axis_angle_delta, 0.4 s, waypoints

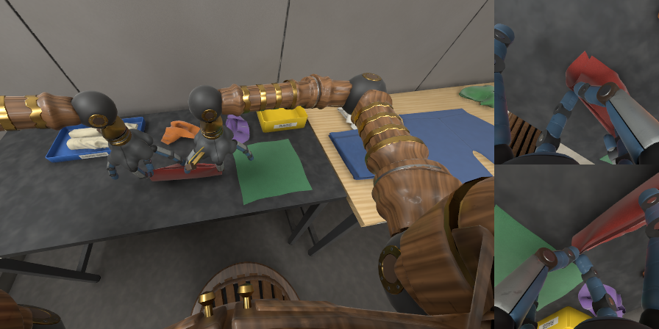R 526 16 92, 11 -1 -99, 99 7 11, 0, tips 0 -8 180, 116 0 177, 1 10 180, -115 0 177. L 543 262 92, 11 -1 -99, 99 7 11, 0, tips 0 8 179, 116 0 177, 0 -11 179, -115 0 177. Base. Head -10 54. Camera 109 -11 650, 58 -10 -81, -17 -99 0

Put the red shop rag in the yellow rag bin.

right position: -3.7 0.3 -2.9; rotation: -0.09 -1.00 -0.01 3.6; thumb: 0.0 1.7 -1.0; index: 0.1 0.0 -0.1; middle: -0.1 -2.4 -1.5; ring: 0.0 0.0 0.0
left position: -3.7 0.2 -2.8; rotation: 0.02 -1.00 0.00 3.9; thumb: 0.0 -1.6 -1.0; index: 0.0 0.0 0.0; middle: 0.1 2.2 -1.5; ring: 0.0 0.0 0.0
base: 0.0 0.0 0.0
